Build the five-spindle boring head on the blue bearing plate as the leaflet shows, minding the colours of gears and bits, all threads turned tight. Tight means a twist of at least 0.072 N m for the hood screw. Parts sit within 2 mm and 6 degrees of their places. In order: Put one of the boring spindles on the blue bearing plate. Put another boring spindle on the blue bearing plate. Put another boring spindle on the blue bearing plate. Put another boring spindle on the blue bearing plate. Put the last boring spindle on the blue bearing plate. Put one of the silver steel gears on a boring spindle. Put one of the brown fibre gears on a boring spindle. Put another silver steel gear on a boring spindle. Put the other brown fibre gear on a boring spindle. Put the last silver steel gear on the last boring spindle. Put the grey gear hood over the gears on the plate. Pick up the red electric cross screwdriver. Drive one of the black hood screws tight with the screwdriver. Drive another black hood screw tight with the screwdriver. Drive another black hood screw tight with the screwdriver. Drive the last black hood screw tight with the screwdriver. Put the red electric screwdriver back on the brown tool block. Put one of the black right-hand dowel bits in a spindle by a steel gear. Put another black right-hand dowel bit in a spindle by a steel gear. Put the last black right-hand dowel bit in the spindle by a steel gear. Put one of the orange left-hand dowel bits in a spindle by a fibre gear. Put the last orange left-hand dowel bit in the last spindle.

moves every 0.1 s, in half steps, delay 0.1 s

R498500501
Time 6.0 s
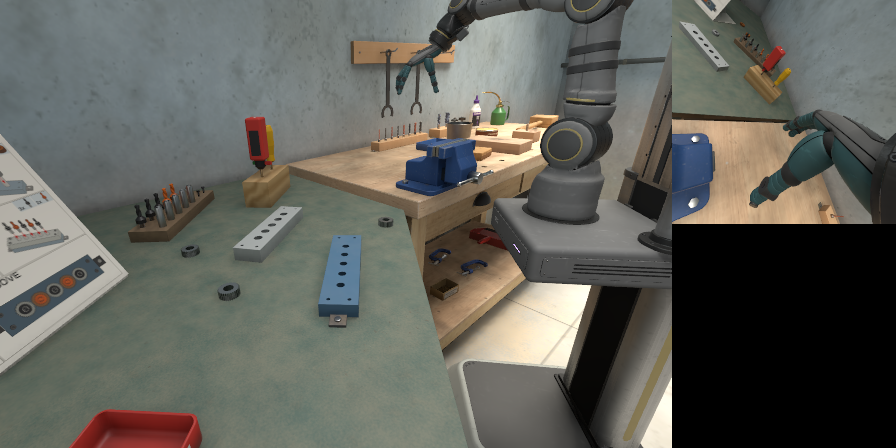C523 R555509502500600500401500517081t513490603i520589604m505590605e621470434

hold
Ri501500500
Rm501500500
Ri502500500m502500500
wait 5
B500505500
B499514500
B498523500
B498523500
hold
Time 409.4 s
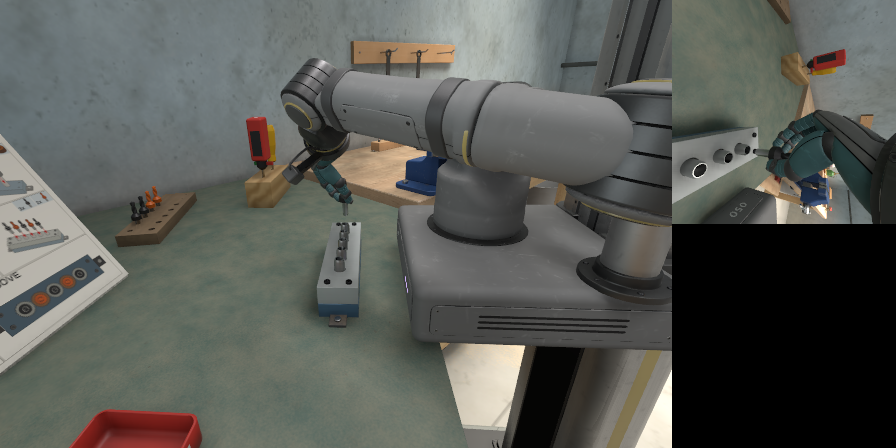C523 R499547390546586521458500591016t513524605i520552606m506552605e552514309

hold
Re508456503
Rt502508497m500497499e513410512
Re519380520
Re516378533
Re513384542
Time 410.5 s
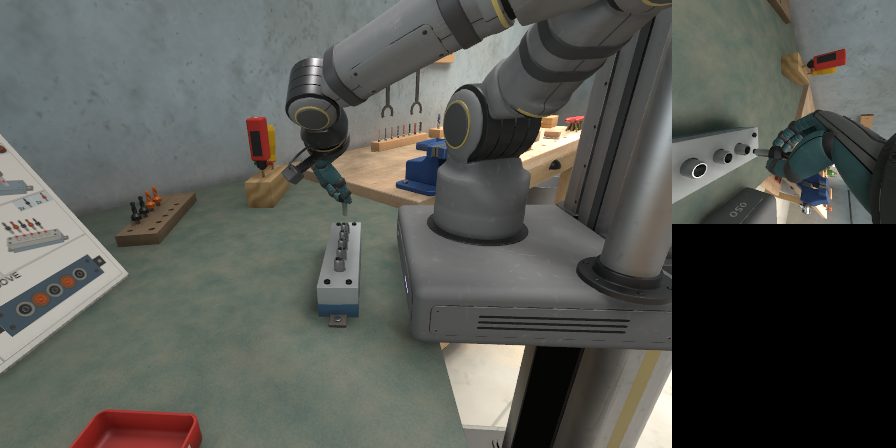C523 R499546390546586521458500591015t514524604i520553606m506552605e555478322

Re491422584
R498500501t500507499e489428589
Re485436595
Re483442602
Re481450605
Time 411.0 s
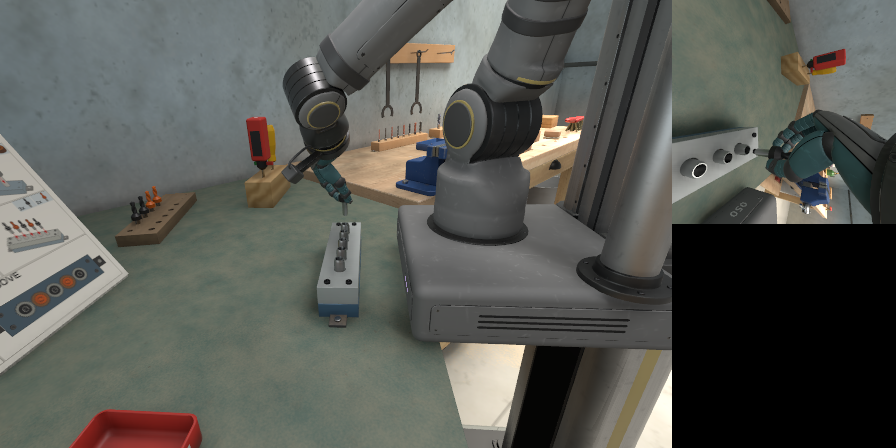C523 R499546390546586521458500591016t514524604i520552606m506552605e554460340

Re479460606
Re478470600
R499500503500500500500e480482584
Re484490561
hold
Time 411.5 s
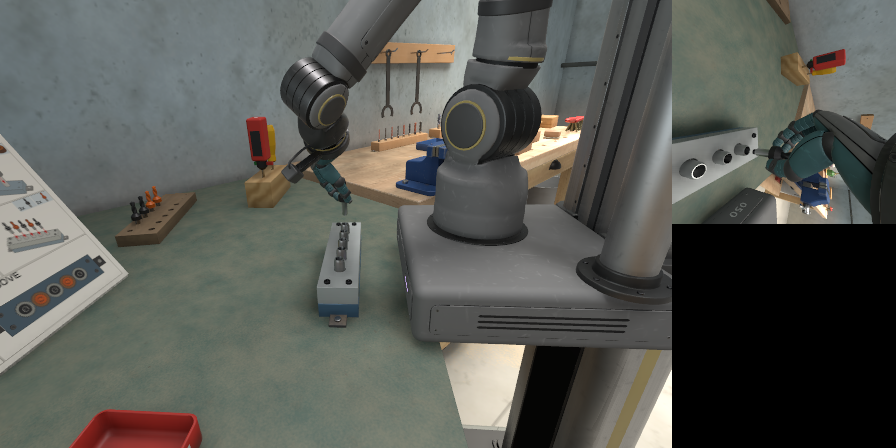C523 R499546390545587521458500591016t514524604i520552606m506552605e549452363

R500500500
hold
R500500500
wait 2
R495504493
R493510488
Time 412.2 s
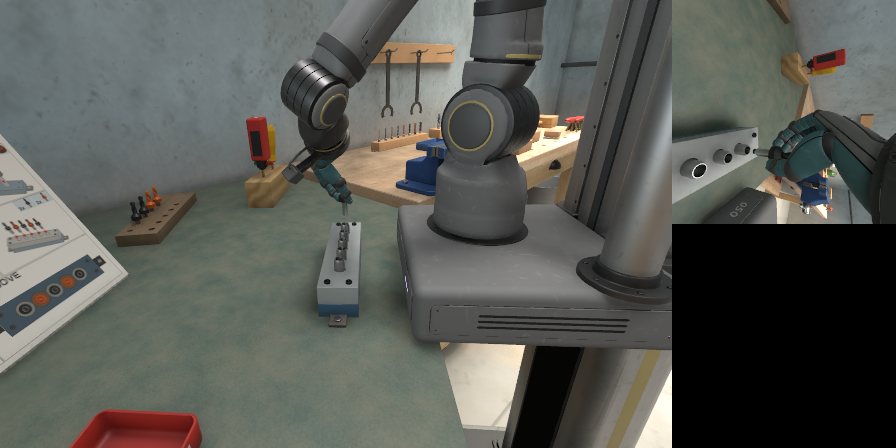C523 R499547390546587521458500591016t514524604i520552606m506552605e548451367

R491512489
R494512496
R499512503
R503512507
R505512511
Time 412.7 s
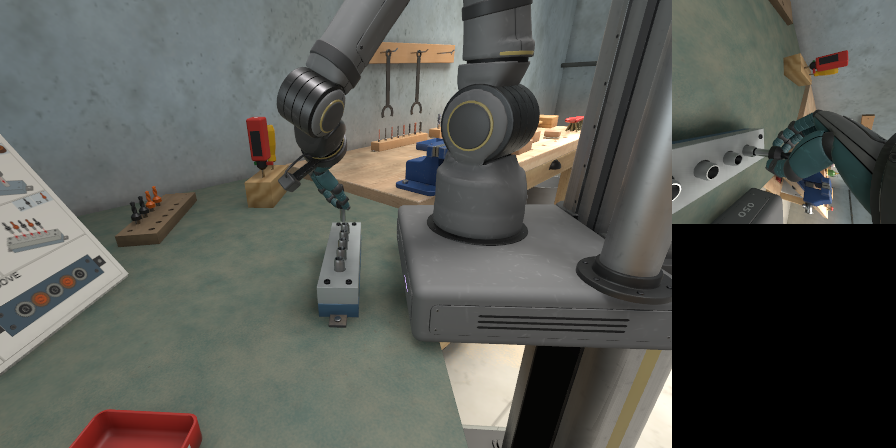C523 R498549388546587521458500591016t514524604i520552606m506552605e543451372

R505510511
R503508507
R501508502
R498506501
R497506499
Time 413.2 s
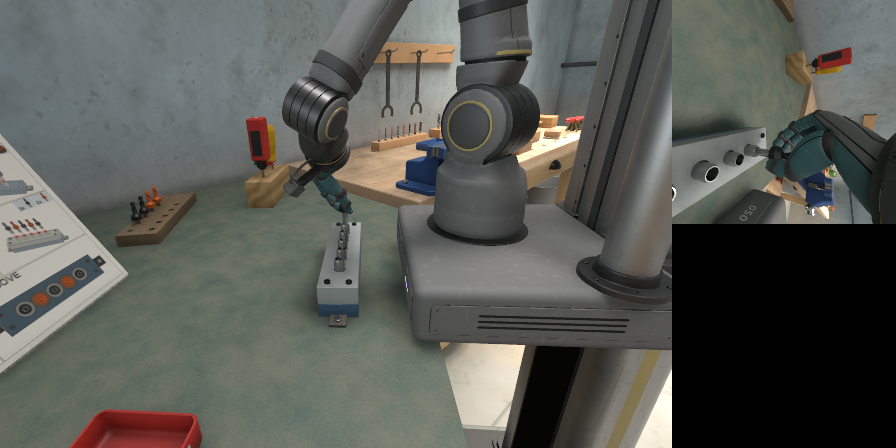C523 R499551390546587521458500591016t514524604i520553606m506552605e541452374

hold
hold
hold
R501506502
R500512504t499508498
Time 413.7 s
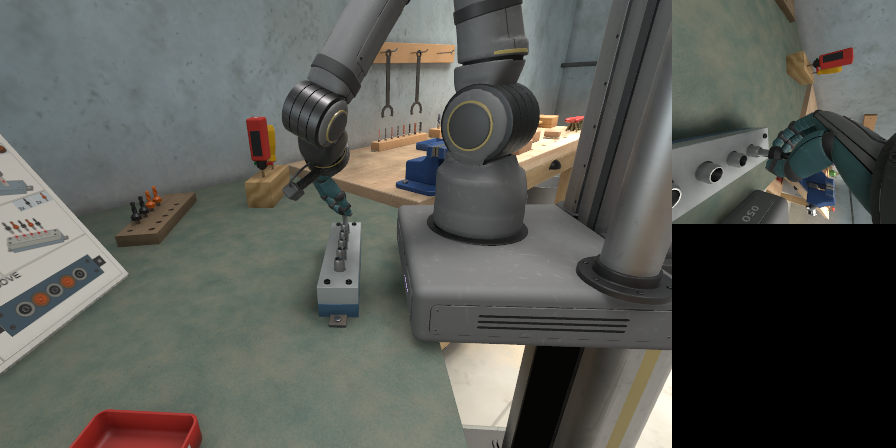C523 R499552389546587521458500591016t514524604i520553606m506552605e540452376

R500516504
R500514504
hold
hold
hold
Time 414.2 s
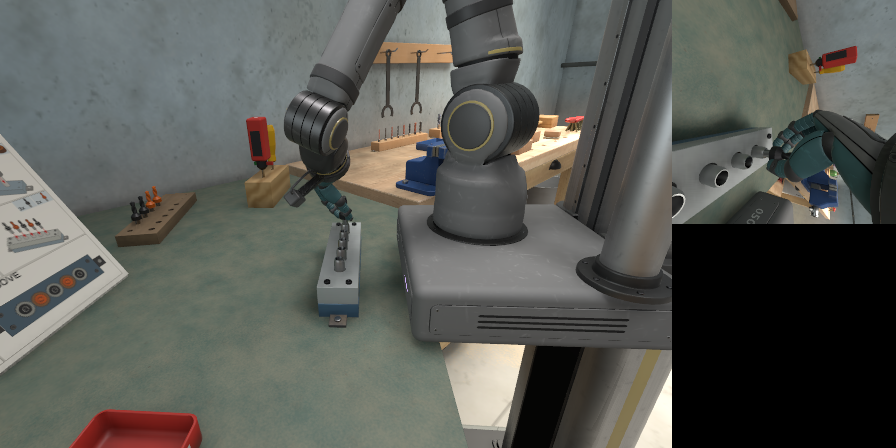C523 R499555390546587521458500591016t512524604i520552606m506552605e536453380

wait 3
Rt501505499i499497499m500498499
Rt500501500i500499500m500499500
Rt500499500i500501500m500501500
Rt500499500i500502500m500502500
Rt500498500i500502500m500502500
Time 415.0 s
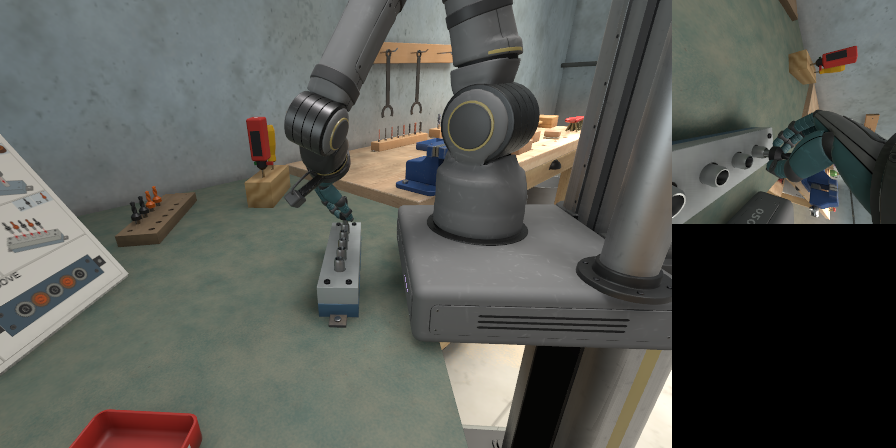C523 R499555390546587521458500591017t512523604i521553606m506553606e536453380

Rt500498500i500503500m500503500
Rt500493500i500508500m500508500
Ri500508500m500509500
hold
Rm499503500
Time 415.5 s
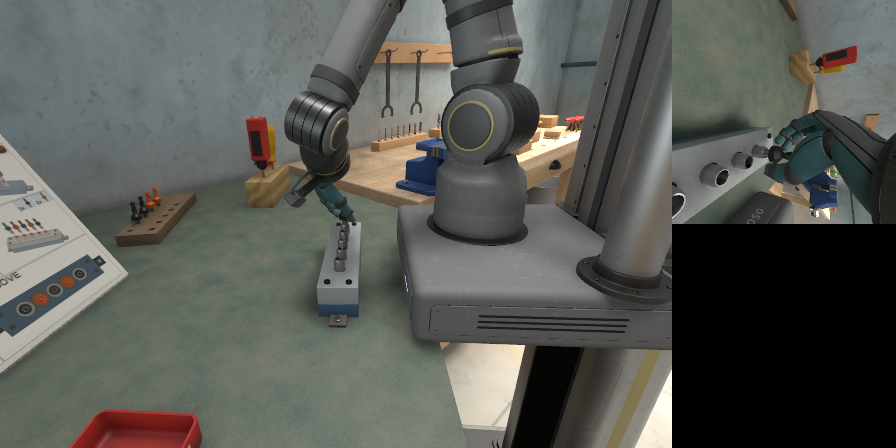C523 R499555390546587521458500591031t512517604i520561606m506561606e536453380

hold
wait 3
R498494501
R498484501
R499466503
R501450502
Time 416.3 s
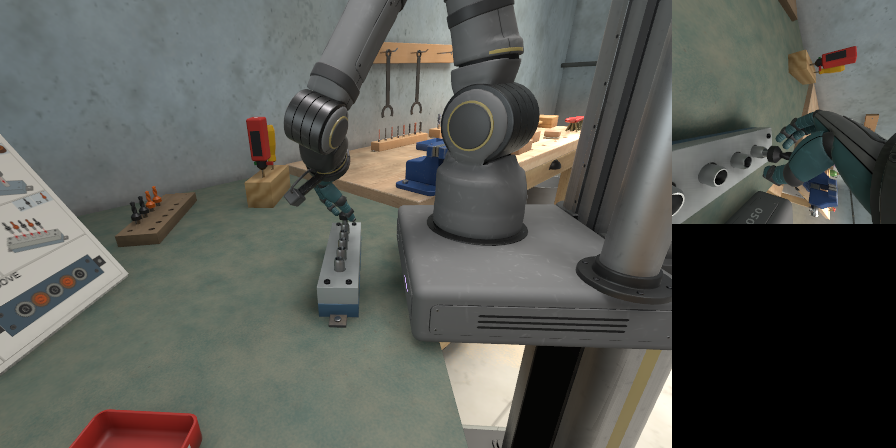C523 R499554390546587521458500591035t512515604i521563606m505563606e537452379

R501438502e583498401
R500438500e574506418
R498450501e552508448
R498466501
R498482501
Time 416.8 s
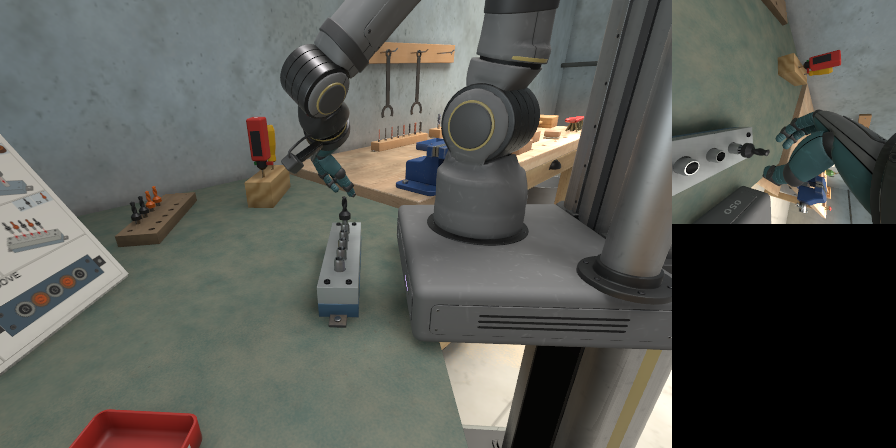C523 R499542390545587521458500591035t512515604i521563606m505563606e553452361

hold
hold
hold
B501501500
B506508500
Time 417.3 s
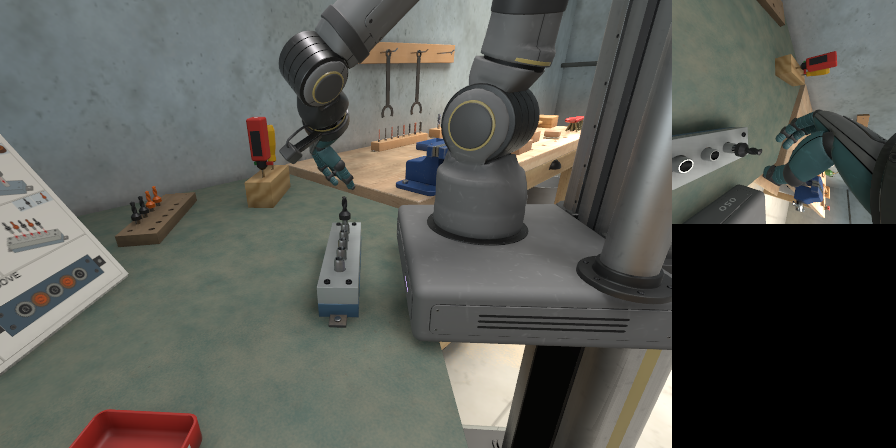C523 R499540390545587521458500591035t512515604i521563606m505563606e555453359

B514518500
B520527500
B519526500
B512515500
B506498500
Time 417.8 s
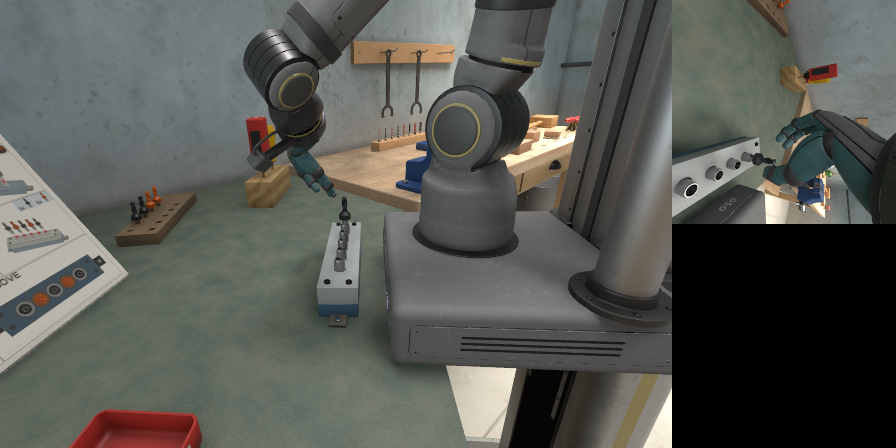C523 R490540380546586521458500591035t512515604i521563606m505563606e547452351

B507482500
B510472500
B511473500
B507484500
hold
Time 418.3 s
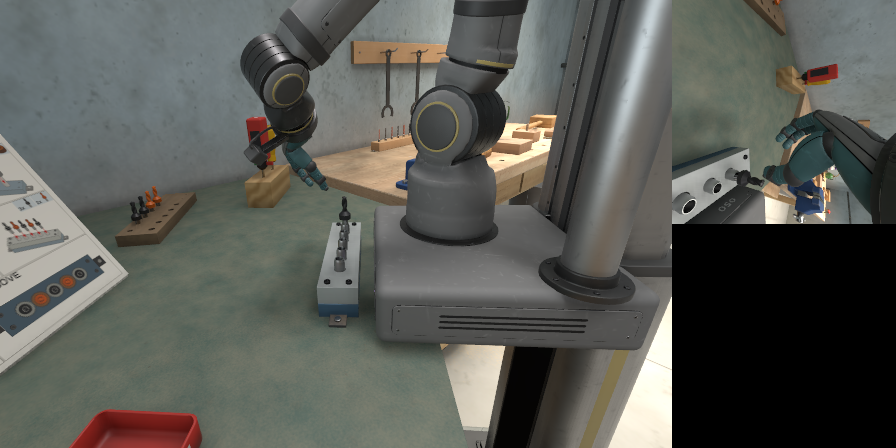C523 R488540391546587521458500591035t512515604i521563606m505563606e544453359

hold
hold
hold
hold
hold
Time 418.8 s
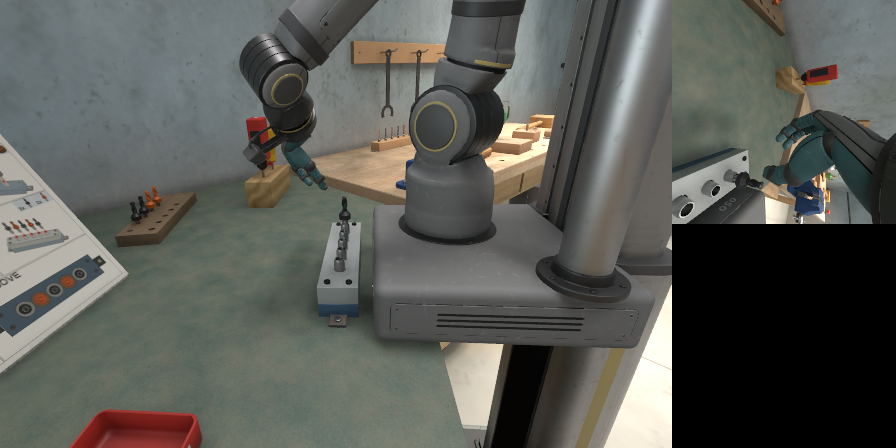C523 R488540391546587521458500591035t512515604i521563606m505563606e543453360

R498490501
R498480501
R498472501e525510472
R500472500e525512470
Re517508478
R499490503
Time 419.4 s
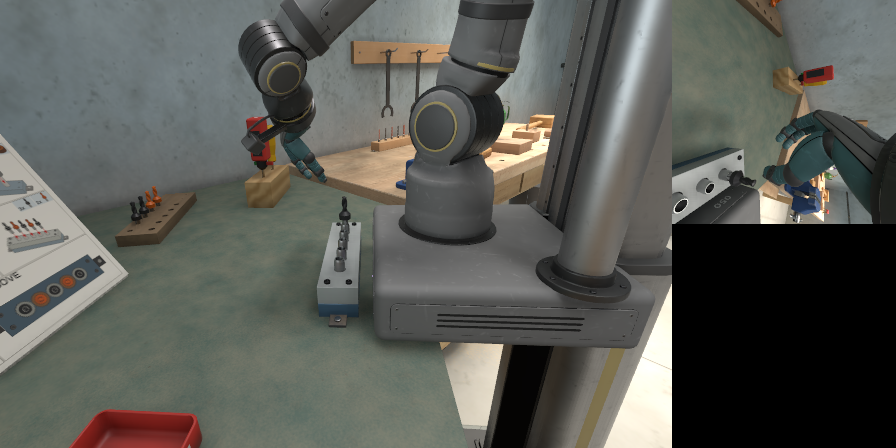C523 R488536391545587521458500591035t512515604i521563606m505563606e547454356

hold
hold
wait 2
R496500502
R493502503500496500500
R486502503499494498500e491500495
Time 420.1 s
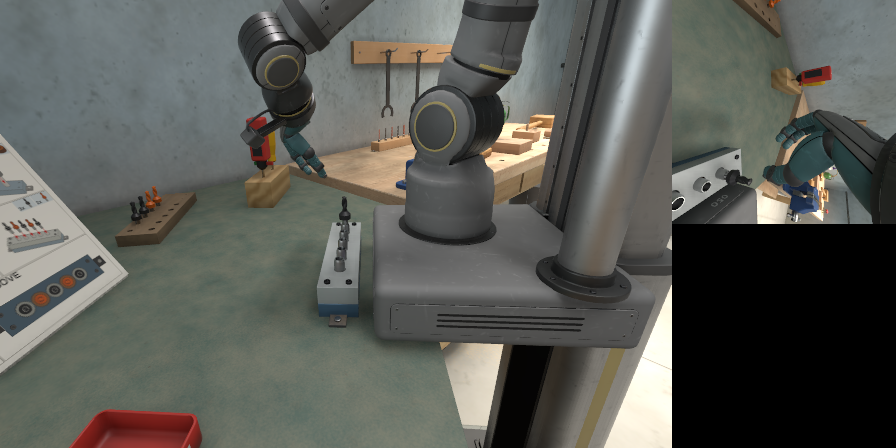C523 R488535391546587521458500591035t512515604i521563606m505563606e548454355

R479504507501490497500e485502491
R471504508500486496500e480502489
R461506511500480496500e474502489
R455506512500476494500e469502489
R450510514500474494500e464502491
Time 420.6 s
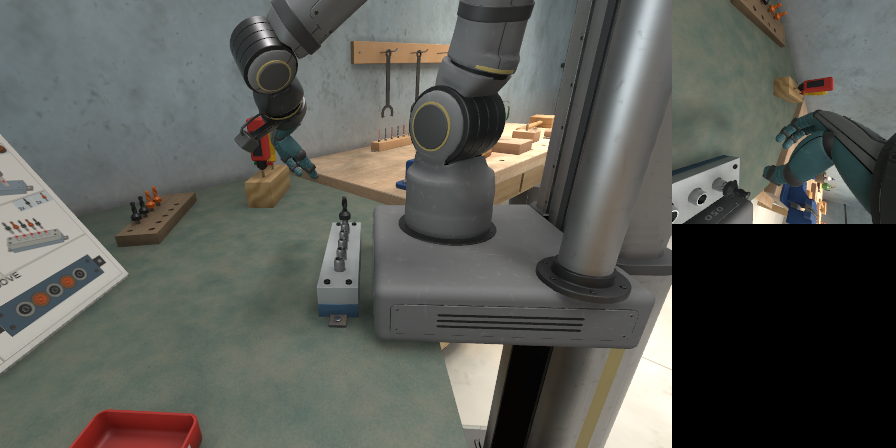C523 R483535392546585525451501587035t512515604i521563606m505563606e544455354

R443514513499470492500e458502493
R437516515499468492500e455502497
R432518513496464491500e452502500
R430520514494462492500
R427522513494458492500
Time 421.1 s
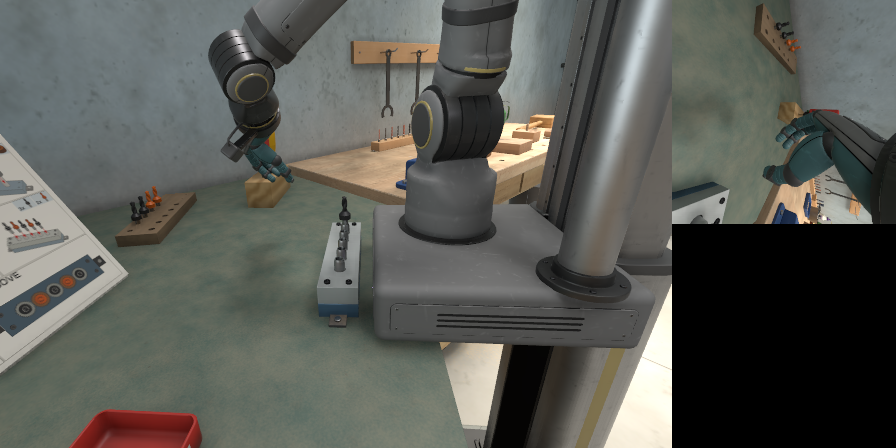C523 R472538395545583534435505576035t512515604i521563606m505563606e535455353

R423522512493458492500e454502519
R422520510491456495500e454502525
R420518511490456497500e458498535
R422512510491456499500e462498535
R421506509490456502500e467498540
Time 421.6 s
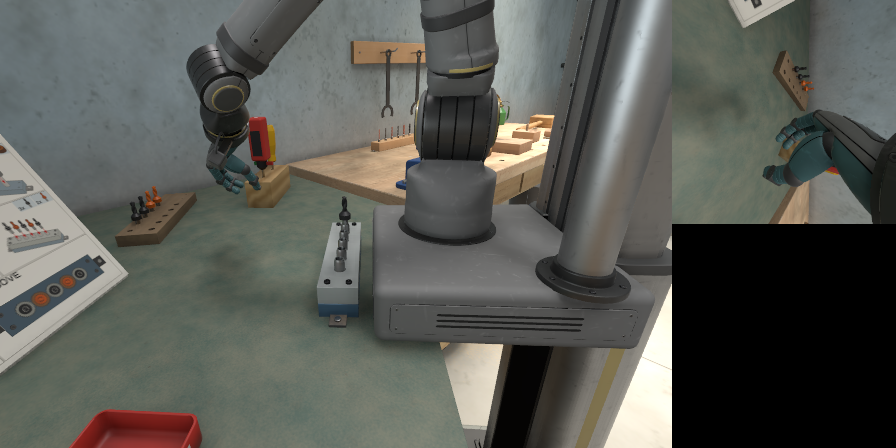C523 R455543397538582543415513551035t512515604i521563606m505563606e524455356

R423500508492458506500e474500541
R426494509492460507500e480498541
R430488509494462511500e484500539
R435480510496464510500e487498538
R440476512496468512500e492498533
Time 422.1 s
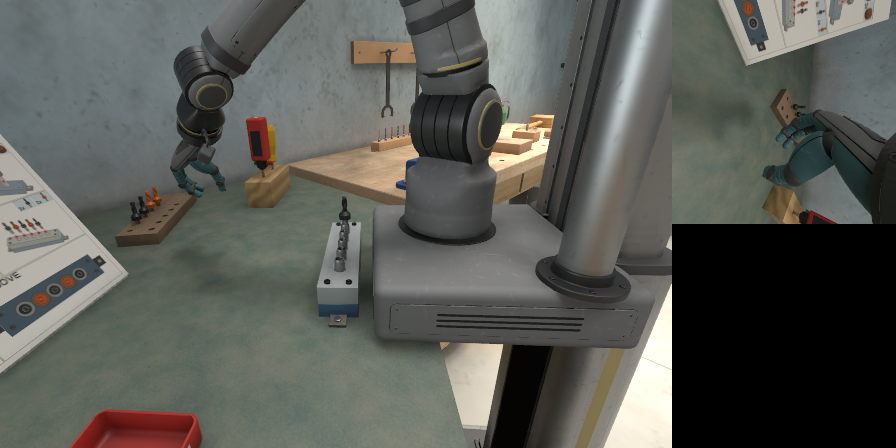C523 R438543399522585548403514521035t512515604i521563606m505563606e518455365

R446474511499472513500e495498530
R453472511499476513500e498498527
R461474510501480513500e500498522
R469476508502484510500e501498517
R477482507501488508500
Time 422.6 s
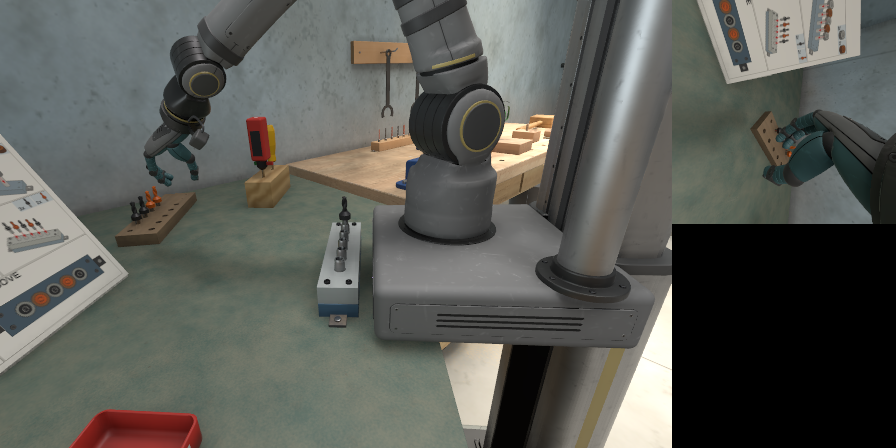C523 R424538401502587549400504497035t512515604i521563606m505563606e516455371

R485486506500490504500
R493492503
hold
hold
hold
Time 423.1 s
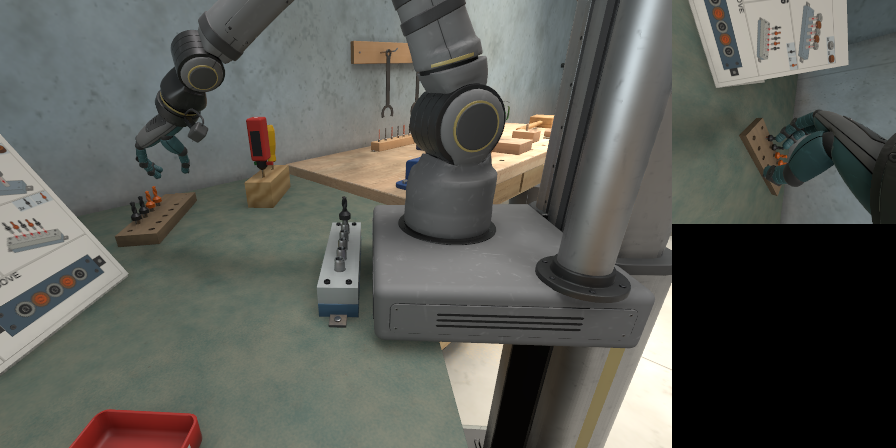C523 R421535402496587550400500491035t512515604i521563606m505563606e516455373

R490504508501502502500
R478508515501504502500
R458518528500510500500
R437524541500514500500
R411534558500518500500
R392540568501520502500
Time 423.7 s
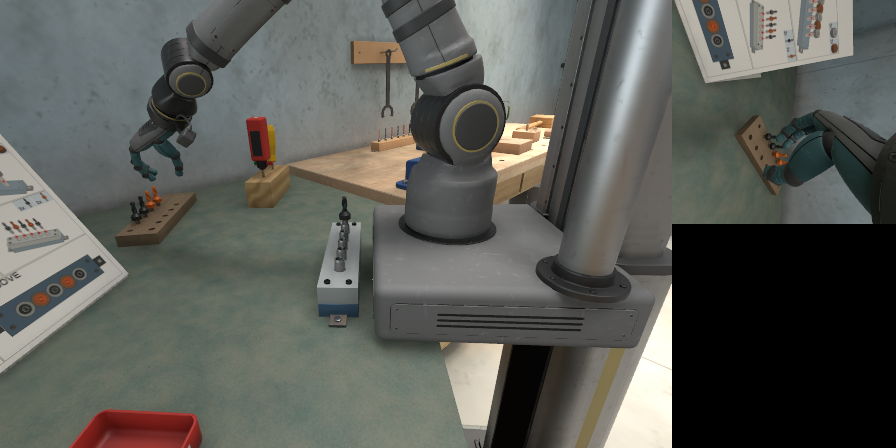C523 R415537406498587550400500496035t512515604i521563606m505563606e509458373

R382546576501522502500
R382548576501524502500
R397548566501522502500
R416546554501518502500
R445540535
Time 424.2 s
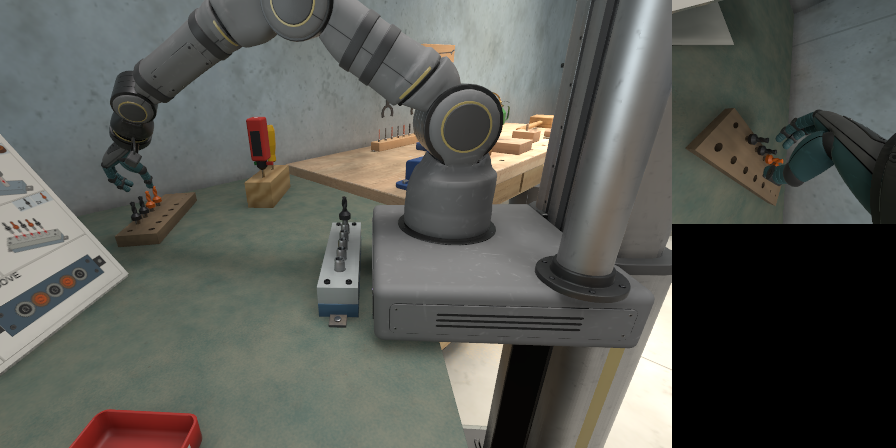C523 R391547422507587550401501513035t512515604i521563606m505563606e486479380

R470532521
R489518509
R496508502
hold
R500500500
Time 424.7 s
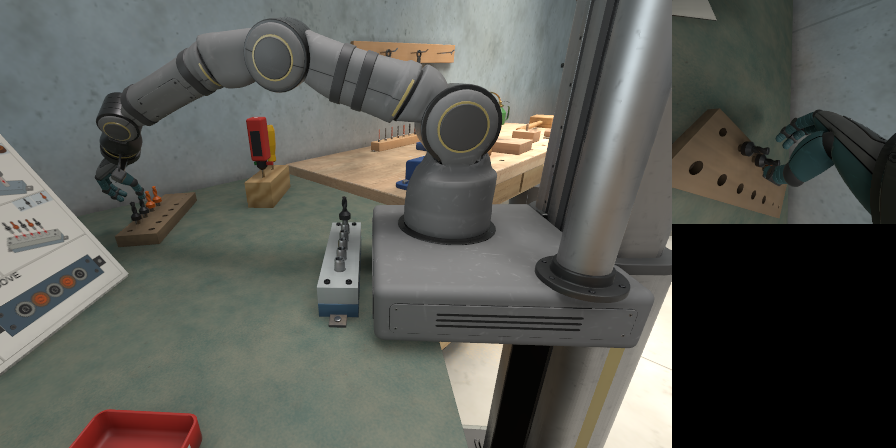C523 R384554426509586550402500517035t512515604i521563606m505563606e480491384

hold
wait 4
R502498499
hold
hold
hold
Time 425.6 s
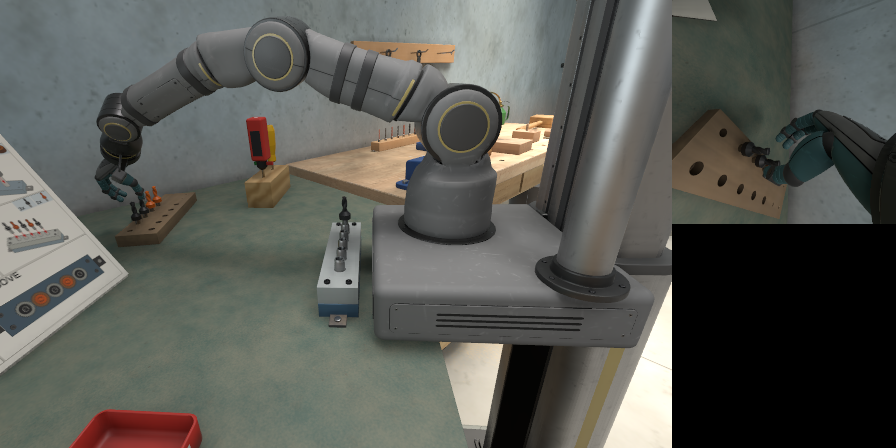C523 R384554426508586550401500517035t512515604i521563606m505563606e480491383

R500510500t500503500i499498499m500497499
R500522500t501505499i499496499
R501542497t500502500i500498500m500498500
R501554497t500504500i500498500m500498500
R501552497t500499500i500501500m500501500
